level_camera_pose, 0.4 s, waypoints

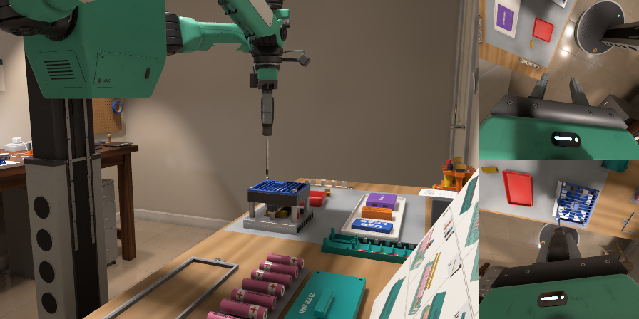R 69 55 1041, -1 100 0, -4 0 -100, 29. L 96 -133 1276, 0 100 -1, -98 0 17, 45. Base. Camera 309, 0 15 99, 100 1 0
R517514510499600500496500400029 L524467569500600499402500517045 B500500500

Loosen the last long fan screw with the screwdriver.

R515514505499600500426499433000
